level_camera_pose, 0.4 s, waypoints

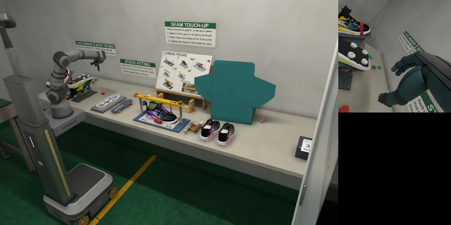R -637 650 2013, -18 93 32, -45 -37 81, 50, tips 12 8 104, 18 71 105, 4 71 105. Base. Camera 922, -3 48 87, 100 7 0
R341662753482593532455463581050t500500500i500500500m500500500 B500500500

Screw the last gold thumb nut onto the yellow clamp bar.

B511611502
